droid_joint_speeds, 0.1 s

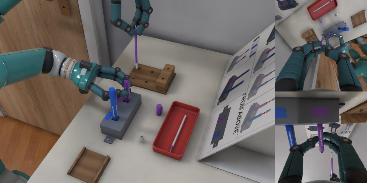R joints 143 -18 -107 63 46 -83 31, 496 313 81, 96 12 -25, -12 99 0, 8, tips 0 -13 145, 12 12 146, -12 11 146. L joints 139 88 -82 89 -72 107 -88, 511 354 254, 10 2 -99, -51 -86 -7, 0, tips 0 6 144, 12 -8 146, -12 -3 145. Torso joints 381. Camera 756 -166 638, -29 63 -72, 92 39 -3

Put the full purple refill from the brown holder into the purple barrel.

[0.00, 0.00, 0.00, 0.00, 0.00, 0.00, 0.00, 1.00, 0.000, 0.000, 0.000, 0.000, 0.000, 0.000, 0.000, 0.000, 0.000, 0.02, 0.00, 0.09, 0.37, 0.13, -0.02, 0.40, 1.00, 0.000, 0.000, 0.000, 0.000, 0.000, 0.000, 0.000, 0.000, 0.000, 0.000]
